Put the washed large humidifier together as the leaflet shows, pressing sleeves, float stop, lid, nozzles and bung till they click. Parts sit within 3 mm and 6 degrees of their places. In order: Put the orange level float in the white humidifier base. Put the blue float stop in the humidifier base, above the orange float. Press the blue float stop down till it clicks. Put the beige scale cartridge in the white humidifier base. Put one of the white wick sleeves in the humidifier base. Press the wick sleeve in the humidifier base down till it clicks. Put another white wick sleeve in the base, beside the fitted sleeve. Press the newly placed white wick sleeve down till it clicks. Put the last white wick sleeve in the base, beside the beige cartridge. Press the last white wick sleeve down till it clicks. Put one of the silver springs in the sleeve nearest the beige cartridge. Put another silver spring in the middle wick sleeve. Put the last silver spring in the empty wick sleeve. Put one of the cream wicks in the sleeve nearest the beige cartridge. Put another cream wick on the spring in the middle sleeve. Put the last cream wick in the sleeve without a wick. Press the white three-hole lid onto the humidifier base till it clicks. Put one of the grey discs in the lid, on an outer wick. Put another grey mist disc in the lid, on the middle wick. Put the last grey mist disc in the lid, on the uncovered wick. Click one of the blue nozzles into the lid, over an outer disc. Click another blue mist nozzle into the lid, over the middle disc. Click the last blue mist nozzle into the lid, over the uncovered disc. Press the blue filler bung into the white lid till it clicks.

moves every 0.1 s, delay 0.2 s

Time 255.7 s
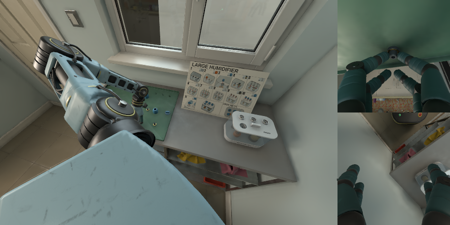C552 R605565245500600500442500581112t519434631i519566631m481566631r481434631e593511169 L446640336471585456583500444012t519513631i519485631m481489631r481507631e420538328 E554552

Lm500504500
Lm500505500
Lt500498500i500505499m500504498r500494498
Lt500496500i500504500m500504499r500498499
Li500504500
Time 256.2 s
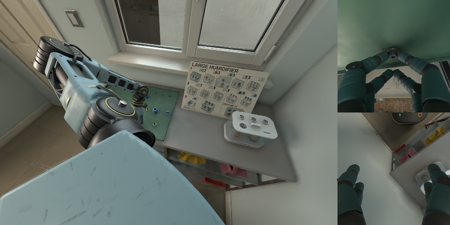C552 R605565245500600500442500581112t519434631i519566631m481566631r481434631e593511169 L446640336471585456583500444013t519514631i519484631m481492632r481506632e420538328 E554552

Lt500499499i500502499m500504498r500496498
Lt500497498i500507497m500509496r500490496
Lt500495498i500510496m500511495r500488495
Lt500495498
Lr500489495
Lt500495498i500508497
